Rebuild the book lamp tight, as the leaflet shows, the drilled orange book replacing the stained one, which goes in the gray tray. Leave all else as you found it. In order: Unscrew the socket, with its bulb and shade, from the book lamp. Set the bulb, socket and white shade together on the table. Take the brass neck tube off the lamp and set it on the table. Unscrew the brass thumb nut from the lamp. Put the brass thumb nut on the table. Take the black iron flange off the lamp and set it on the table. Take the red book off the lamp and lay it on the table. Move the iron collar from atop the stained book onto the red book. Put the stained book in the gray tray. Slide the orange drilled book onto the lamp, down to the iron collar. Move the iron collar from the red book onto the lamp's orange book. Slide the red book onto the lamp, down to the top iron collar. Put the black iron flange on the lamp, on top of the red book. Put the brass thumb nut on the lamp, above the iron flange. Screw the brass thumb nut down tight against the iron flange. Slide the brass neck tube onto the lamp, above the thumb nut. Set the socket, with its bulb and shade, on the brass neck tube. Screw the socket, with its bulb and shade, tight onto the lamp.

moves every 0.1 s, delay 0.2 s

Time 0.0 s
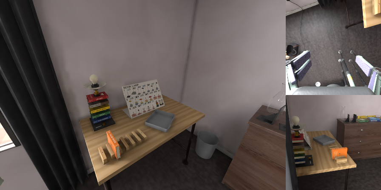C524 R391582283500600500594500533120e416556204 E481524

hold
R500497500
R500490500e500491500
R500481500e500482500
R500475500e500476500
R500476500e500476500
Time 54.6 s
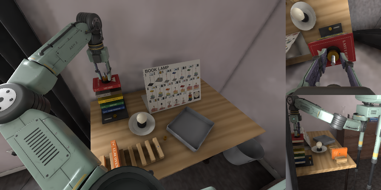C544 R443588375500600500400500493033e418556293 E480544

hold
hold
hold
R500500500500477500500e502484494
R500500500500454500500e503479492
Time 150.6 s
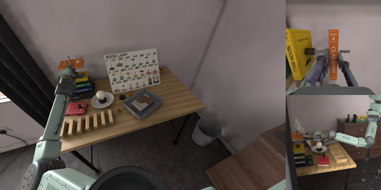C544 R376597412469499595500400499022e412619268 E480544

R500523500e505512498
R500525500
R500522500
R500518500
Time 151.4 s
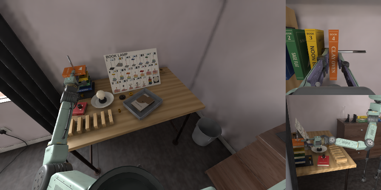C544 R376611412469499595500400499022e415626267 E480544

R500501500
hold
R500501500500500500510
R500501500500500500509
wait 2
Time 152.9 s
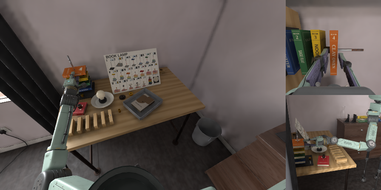C544 R377611407469500595500400500031e416629262 E480544

R521487461469501491500e464419472
R526489458465503490503e471411479
R531493458466512492500
R533496460470522494503
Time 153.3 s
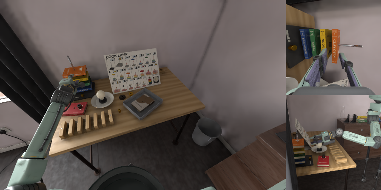C544 R384608393470529591491404527036e405611249 E480544

R534499466477529497500
R534500471483534499500
R534502472486537500500
R533501472487537502504
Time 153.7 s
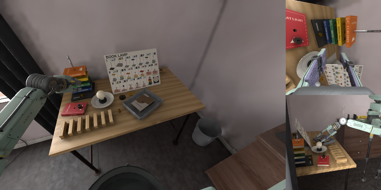C544 R397606377494565576497424565042e400586242 E480544

R532502473487536504500e500493512
R532502472487537506503e499488516
R533502472488537507500e500488518
R532502471489536508500e500489518
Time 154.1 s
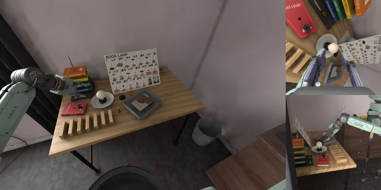C544 R410608365526578557534438570046e400585244 E480544

R532500472491536510500e501485516
R530502472492536511504e502486515
R530502473494536511500e501487515
R530501473495536512503e502487514
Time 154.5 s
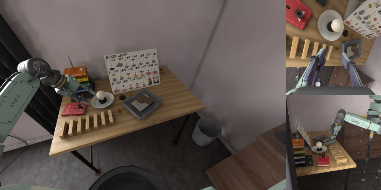C544 R423608353537589528572454551048e400580250 E480544

R530500472497536513500e502486511
R529503472498536513500e502488508
R529501474500535513500e503476503
R529501474502535512505e503475499
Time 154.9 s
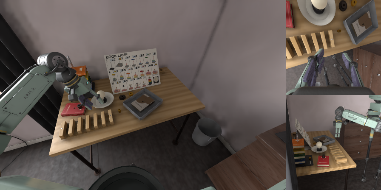C544 R437609340526596502596473504054e401573255 E480544

R529501473503535512500e502484498
R527501475504533511500e501494500
R522501480504527508500e500498499
R515501487503519505500e500499499
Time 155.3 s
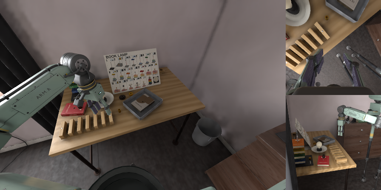C544 R448609331510599496591490461059e401566254 E480544

R508501493502510502500
hold
hold
hold
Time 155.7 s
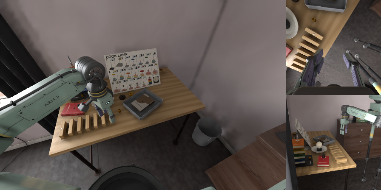C544 R455610324500600500576500435060e401566253 E480544

B503502500
B509506500
B519512500
B529518500
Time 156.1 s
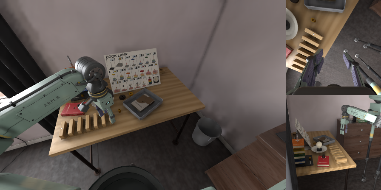C544 R455610324500600500576500435060e401566254 E480544

B538524500
B545530500
B551533500
B554535500
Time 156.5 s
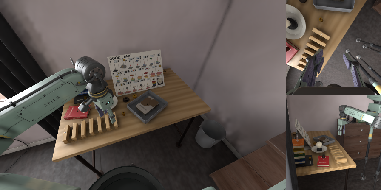C544 R455610324500600500576500435060e401566254 E480544

B558537500
B558538501
B558537501
B554535500
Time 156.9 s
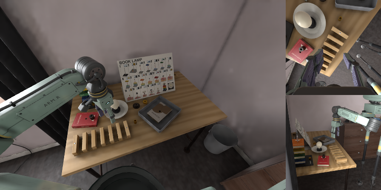C544 R455610324500600500576500435060e398566256 E480544

B549532500
B543528500
B534522500
B526516500
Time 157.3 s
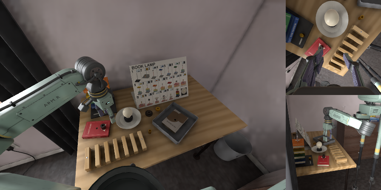C544 R455610324500600500576500435060e401566253 E480544

B516510500
hold
hold
hold
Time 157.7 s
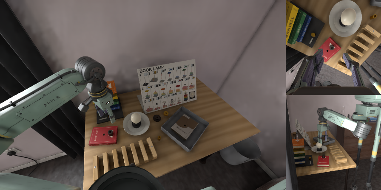C544 R455610324500600500576500435060e402566253 E480544

hold
hold
hold
R500502500
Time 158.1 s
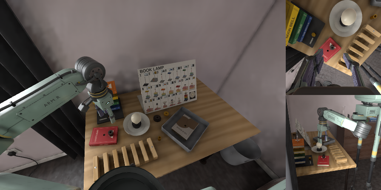C544 R455610324500600500576500435060e401566253 E480544

R500511500
R500522500
R500537501
R499547501e497522497
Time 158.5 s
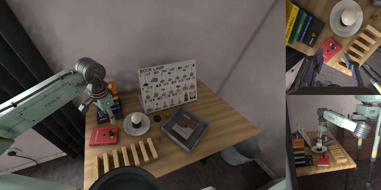C544 R455612324500600500576500435059e401567253 E480544

R499543500
R500530500
R500516500
hold
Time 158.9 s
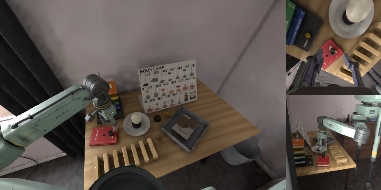C544 R454628325500600500576499435060e400575253 E480544

R500500500
hold
hold
hold
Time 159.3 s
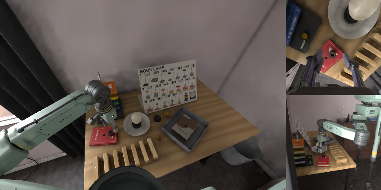C544 R455633325500600500576500435060e400578253 E480544

hold
R500500499
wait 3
R496509497500500500494
R492518493500500500482
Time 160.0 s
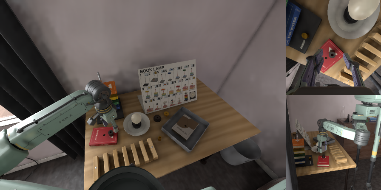C544 R455632324500600500576500435060e400578253 E480544

R491523493
R494522495500500500484
R498520498
R499515499e500503498
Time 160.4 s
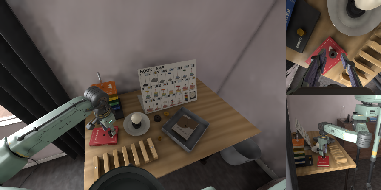C544 R452640322500600500576500435039e400581249 E480544

R500509499
hold
hold
R500499501500500501484
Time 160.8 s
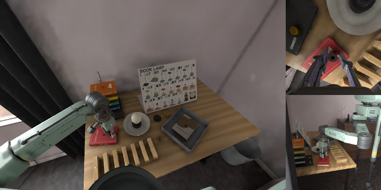C544 R452645322500600500576500435036e400583248 E480544

R500500501
R500500500500500500500
hold
R500500500
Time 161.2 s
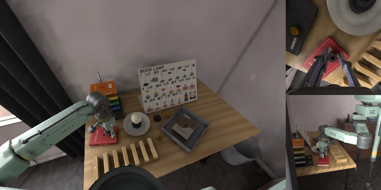C544 R452645322500600500576500435025e400583248 E480544

hold
hold
hold
R500491500
R500479500
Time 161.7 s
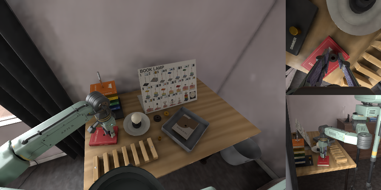C544 R452645322500600500576500435025e400583248 E480544

R500467500
R499459500
R500452500e501476502
R500446500e502472503
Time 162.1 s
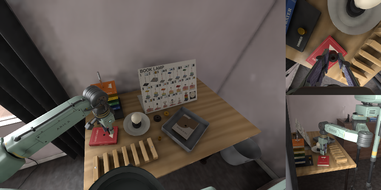C544 R452635322500600500576500435025e400580248 E480544

R500445500e503467501
R499444501e507454498
R499443505500501500500e509454500
R498444510500502500500e509464507
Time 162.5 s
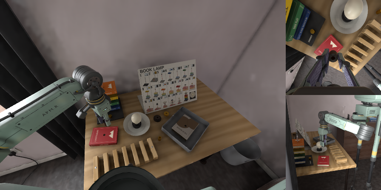C544 R451613322500600500576500435025e401569248 E480544

R495448517500504500500e509475516
R493452524499506500500e509478522
R491456531500508500500e510482529
R490459538500509500500e512483534
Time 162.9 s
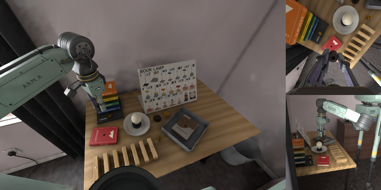C544 R450590327500600500574500432025e404553251 E480544

R488465541500510500500e513486536
R487469545500510500500e516487539
R486478548501510501500e517491540
R486485552501510501500e519495542
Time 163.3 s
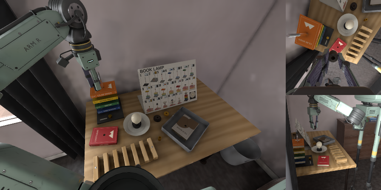C544 R445574343501600499564499423025e409546265 E480544

R485493554501510501500e520498543
R485499552501510501500e521501541
R488505542501508501500e518502532
R491510530501505501500
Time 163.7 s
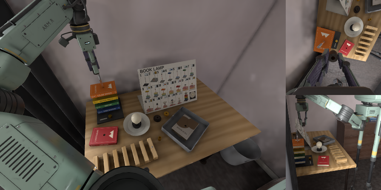C544 R440568363501600499552499415025e417544282 E480544

R495514516
R497515506501501501500
R499511502
R499504500
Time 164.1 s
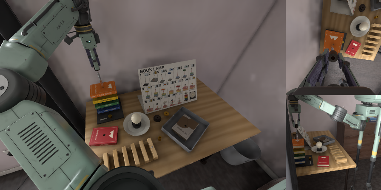C544 R437572374500600500546500411025e422545292 E480544

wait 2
R500500500
R500501500
R500503500
R500505500
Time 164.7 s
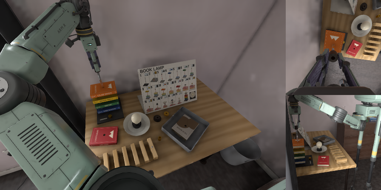C544 R436574374500600500546500411025e421547292 E480544

R500506500
R500506500
R500506500
R500505500
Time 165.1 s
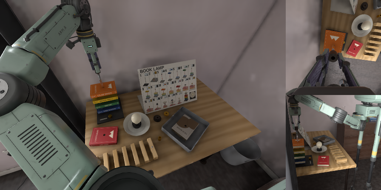C544 R436576374500600500546500411025e420548292 E480544

R500506500
R500506500
R500506500
R500505500
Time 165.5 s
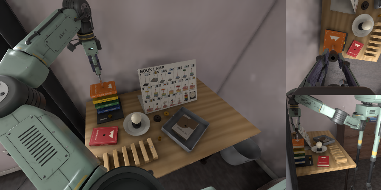C544 R436578374500600500546500411025e420549292 E480544

R500505500
R500506500
R500506500
R500506500
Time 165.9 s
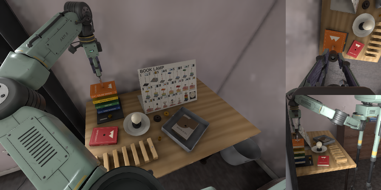C544 R436581374500600500546500411025e419551291 E480544

R500505500
R500506500
R500506500e499500498
R500506500
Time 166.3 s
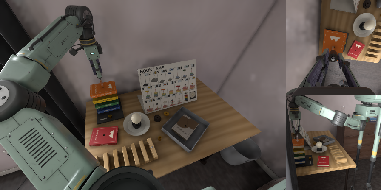C544 R436583374500600500546500411025e418552291 E480544

R501505500
R500505500
R500506500
R500506500
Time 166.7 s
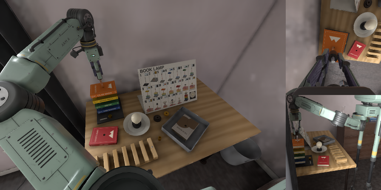C544 R436586374500600500546500411025e418553291 E480544

R501504500
R500500500
hold
hold
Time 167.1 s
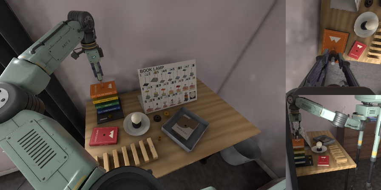C544 R436587374500600500546500411025e417554291 E480544

hold
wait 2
R501500499
hold
R501500500
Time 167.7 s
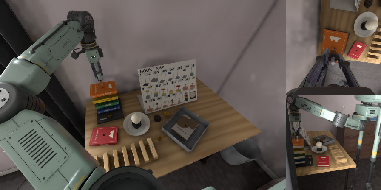C544 R436587374500600500546500411025e417554291 E480544

hold
hold
R500500500
hold
hold
R501500499
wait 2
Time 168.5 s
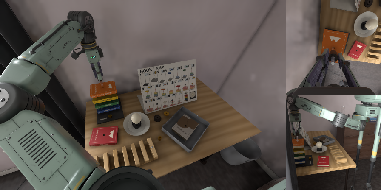C544 R436587374500600500546500411025e417554290 E480544

R502499500
hold
hold
R501499500
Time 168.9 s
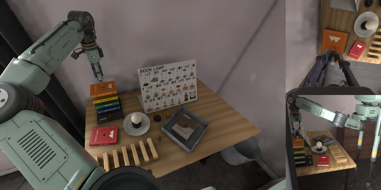C544 R436587374500600500546500411025e417554290 E480544

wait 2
R501500500
R501501500
R501502500
hold
R501501500
hold
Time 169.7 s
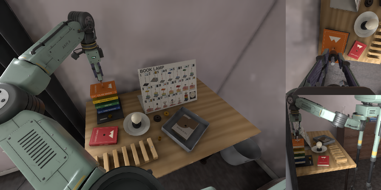C544 R436587374500600500546500411025e417554290 E480544

hold
R501508500
R501515500
R501522500
R501524500
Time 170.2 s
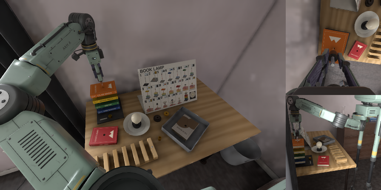C544 R436591374500600500546500411025e416556290 E480544

R501523500e495510496
R501518500
R501512500
R501509500
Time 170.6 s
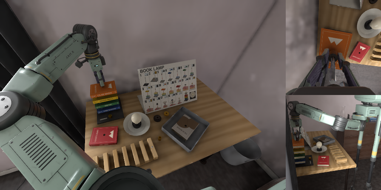C544 R436598374500600500546500411025e415559290 E480544

hold
hold
R501500500
hold
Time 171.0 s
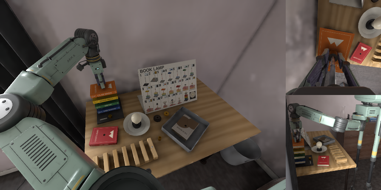C544 R436602374500600500546500411025e414561289 E480544

R501500500500500500519
hold
hold
hold
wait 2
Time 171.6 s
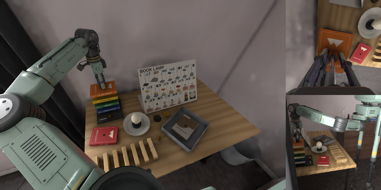C544 R436602374500600500546500411037e414561289 E480544

R500500500
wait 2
R500490500
R500477500
R500461500e508479503
